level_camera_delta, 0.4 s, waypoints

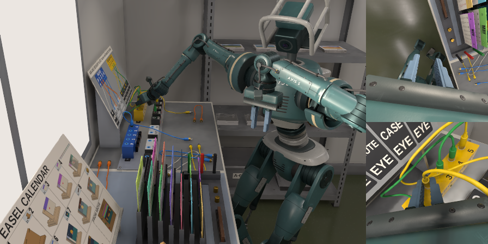R -227 720 1843, -61 59 53, 65 1 76, 14. L 256 486 1057, 0 100 0, -80 0 60, 32. Base. Camera 807, 1 41 91, 100 -2 0

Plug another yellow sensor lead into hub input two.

R502517499498500498493 L499500501500500500500 B500500500
